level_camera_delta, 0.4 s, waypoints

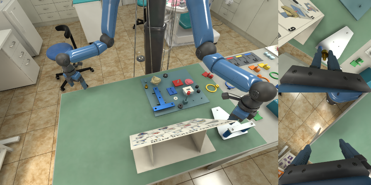R -448 695 620, 0 100 0, 96 0 -29, 94. L 428 626 309, 0 100 1, 72 0 69, 23. Base. Camera 761, -3 79 62, 100 4 0

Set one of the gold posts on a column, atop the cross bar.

R500500500 L509504465499480499496 B500500500
